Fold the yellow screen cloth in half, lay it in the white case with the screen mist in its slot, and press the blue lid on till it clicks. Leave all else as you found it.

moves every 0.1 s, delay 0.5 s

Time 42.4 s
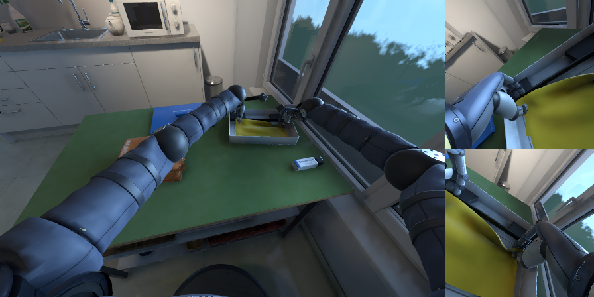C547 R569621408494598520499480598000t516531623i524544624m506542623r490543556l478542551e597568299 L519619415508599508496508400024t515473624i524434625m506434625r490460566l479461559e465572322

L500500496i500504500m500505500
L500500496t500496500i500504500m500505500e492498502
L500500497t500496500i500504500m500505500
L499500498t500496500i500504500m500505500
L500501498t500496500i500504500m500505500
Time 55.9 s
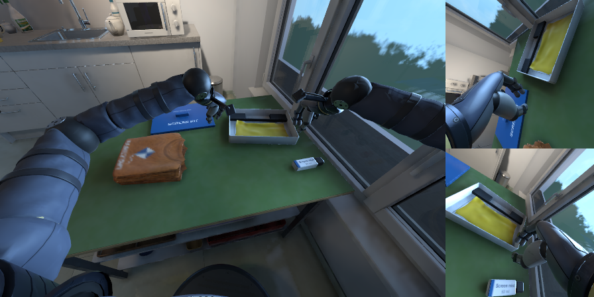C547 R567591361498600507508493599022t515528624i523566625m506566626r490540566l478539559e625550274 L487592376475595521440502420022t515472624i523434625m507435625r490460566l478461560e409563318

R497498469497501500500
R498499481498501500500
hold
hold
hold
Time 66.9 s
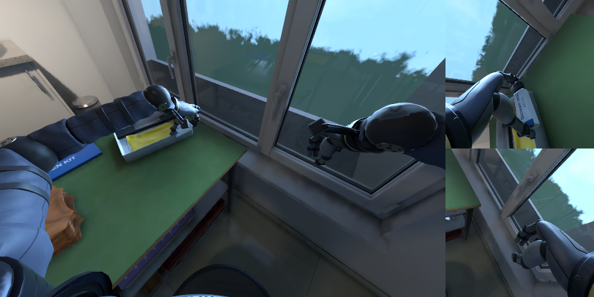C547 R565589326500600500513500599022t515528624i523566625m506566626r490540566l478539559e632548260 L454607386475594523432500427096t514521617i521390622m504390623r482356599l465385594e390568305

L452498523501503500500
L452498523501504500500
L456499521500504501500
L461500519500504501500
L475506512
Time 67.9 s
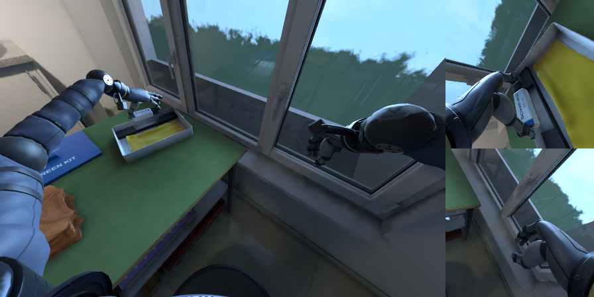C547 R565590326500600500513500599022t515528624i523566625m506566626r490540566l478539559e632548260 L407607409479594526422500437096t514521617i521390622m504390623r482356599l465385594e390567305

hold
hold
L502507501500501500500
L503515502500502500500
L503519502
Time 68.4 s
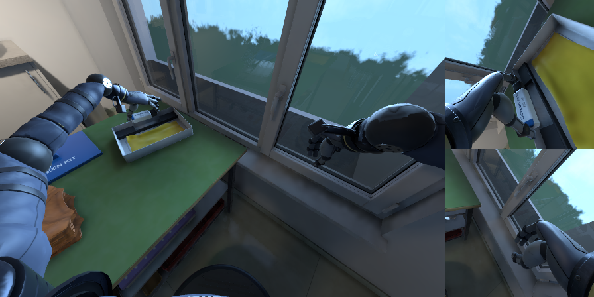C547 R565590326500600500513500599022t515528624i523566625m506566626r490540566l478539559e632548260 L406610409478594527422500437096t514521617i521390622m504390623r482356599l465385594e391568305

L500520501
L498517501t498489503r500499499l499497496
L499512500t498496501
L499507499l499497496
Lt497499500l498494493
hold
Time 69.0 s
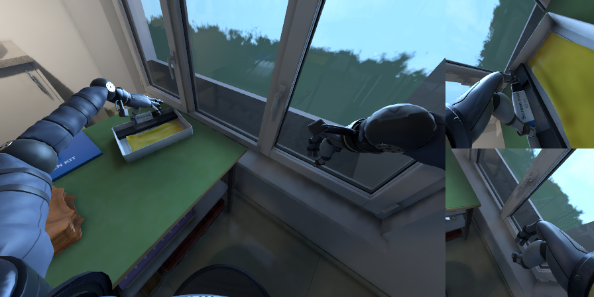C547 R565590326500600500513500599022t515528624i523566625m506566626r490540566l478539559e632548261 L407616410479594527421500438095t516509622i522403626m504394624r482356599l465385594e392571306

Lt497500500
Lt501502500i500493498m500491499
Lt513518495i501486496m500486497
Lt512523493i501486496m500486497
Lt507519493i501486495m500489497
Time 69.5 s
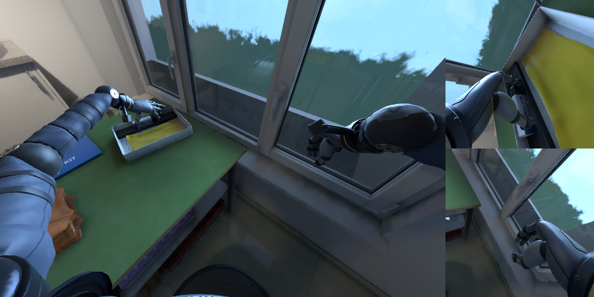C547 R565590326500600500513500599022t515528624i523566625m506566626r490540566l478539559e632548260 L407620410479594527422500438087t518503623i521406627m503396624r482355597l463379587e392572306

Lt501516494i501486495
L502500500t499517493m500495500
Lt497517492i500486495m500496500
Lt497518492m500497500
Lt498516492i501486495
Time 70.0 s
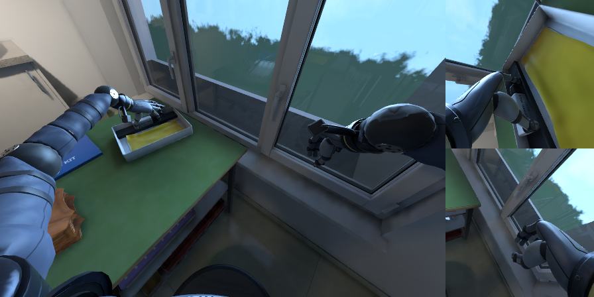C547 R565589326500600500513500599022t515528624i523566625m506566626r490540566l478539559e632548260 L407620410479594527421500438096t525514622i522399626m503382621r482355597l462377585e393572306

Lt496515493
hold
hold
L500488500
L500476500e497486502
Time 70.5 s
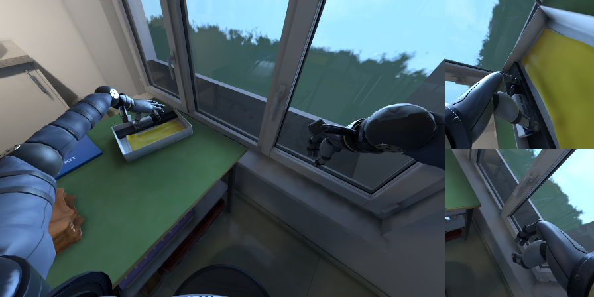C547 R565589326500600500513500599022t515528624i523566625m506566626r490540566l478539559e632548260 L407620410479594527421501438096t524515622i521401626m503374620r482355597l462377585e393572306

L500463500
L499459499t498501500i500494497m501500500
L500465500t498499501i500494497
L500477500t498500500i500494497
L500489500i501494497
Li501494496
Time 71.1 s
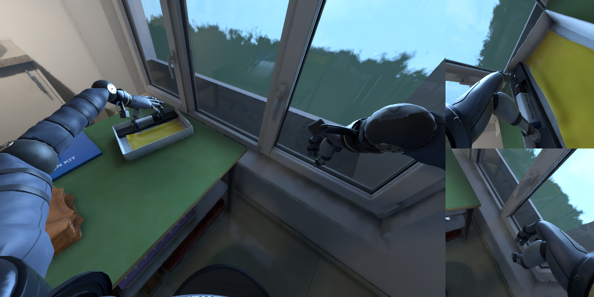C547 R565589326500600500513500599022t515528624i523566625m506566626r490540566l478539559e632548260 L407611410479594527421500438096t520529616i523387621m503374620r482355598l462377585e391568306

Li501495496
L500500500i500495496
Li500494496m500492496
Lm500487492
Li501495496m500487491
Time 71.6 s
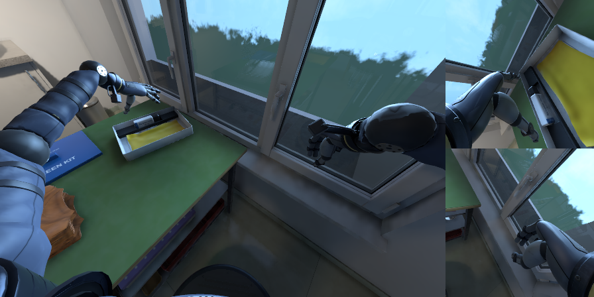C547 R565589326500600500513500599022t515528624i523566625m506566626r490540566l478539559e632548260 L407600410479594527421500438096t518527617i523379617m504374620r482355598l462377585e391563306

Lm500488492
hold
Li500496497m500495496
Li500496497m500495495
hold
Lm500497498
hold
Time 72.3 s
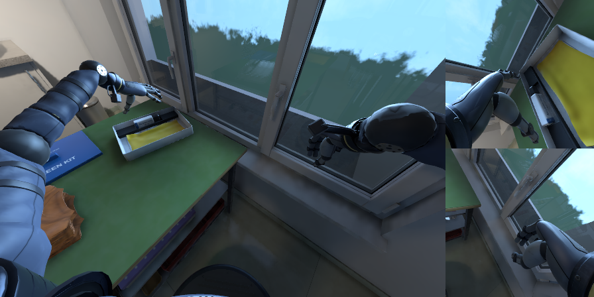C547 R565589326500600500513500599022t515528624i523566625m506566626r490540566l478539559e632548260 L407600410479594527421500438096t518527617i524376615m504356610r482355598l462377585e391563307

Lm500498500
Lm500497498
hold
L500500500501500501500m501497497r500499499
L499504500505500503500m501497497
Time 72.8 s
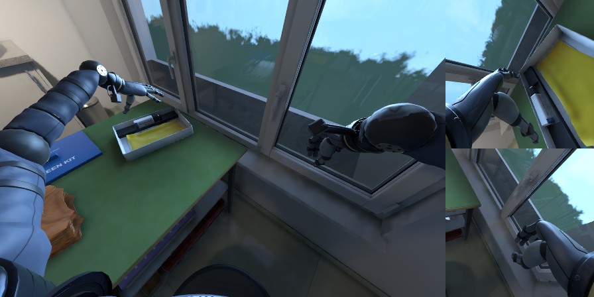C547 R565589326500600500513500599022t515528624i523566625m506566626r490540566l478539559e632548260 L407600410479594527421500438096t518527617i524375614m504350604r482355598l462377585e391563307

L497509501510500507500m500497497r500499499
L496511502514500509500m500498498r500498498
L497512502515500510500m500498498
L497512502515500510500m500499499r500498497
L498513502515501509500m500499499
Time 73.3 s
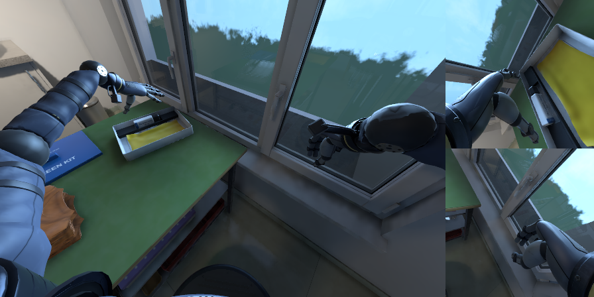C547 R565589326500600500513500599022t515528624i523566625m506566626r490540566l478539559e632548260 L407601410477593530421500438096t518527617i524375614m505345601r482354596l462377585e390564305

L498517501511501507500m500501500
L498522501506501504500m500500499
L498522501503500502500m500498498
L500520500m500497497e501504500
L500517500m500497497
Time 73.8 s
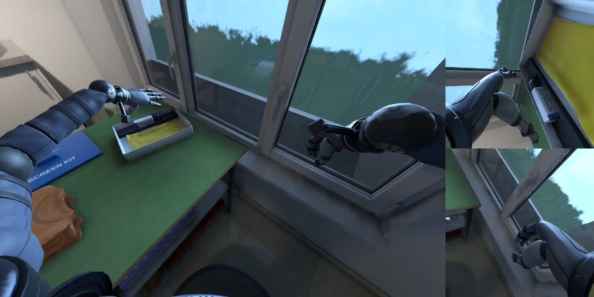C547 R565589326500600500513500599022t515528624i523566625m506566626r490540566l478539559e632548260 L404606412462576553421503439096t518527616i524375614m504344599r482353596l462377585e383569297

L500512500m499500500
L500508500m500501500
L500502500i500497498m500502503
Lt501501499
Lt501502499m500502503
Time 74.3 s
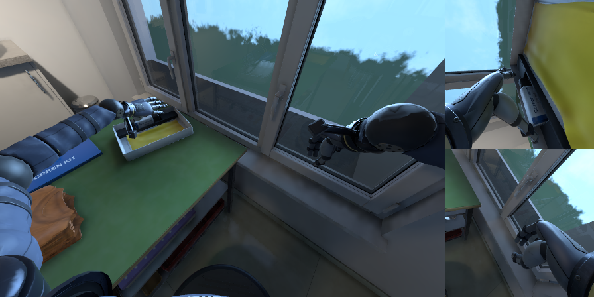C547 R565589326500600500513500599022t515528624i523566625m506566626r490540566l478539559e632548260 L404617413459571557421503439096t518527616i524375614m504343598r482353596l462377585e383572296

Lt501502499m500500499
Lt498501499m500498497
Lt495501499m500499499
L501500501t497501499m500502502r500498497
Lt501500500m500502503
